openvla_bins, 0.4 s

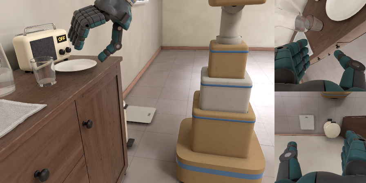R -80 -529 1508, 5 91 40, -27 40 -88, 156, tips 0 -96 181, 43 93 184, 14 93 184, -14 93 184, -43 93 184. L -155 -150 711, -64 75 18, 62 36 69, 87, tips 0 61 181, 43 -51 184, 14 -51 184, -14 -51 184, -43 -51 184. Camera 1080, -5 -92 -40

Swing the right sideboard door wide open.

128 128 128 128 128 128 255 128 128 128 128 128 128 128 128 128 128 128 128 128 128 128 136 129 129 97 167 169 89 128 119 128 128 140 128 128 140 128 128 140 128 128 140 128
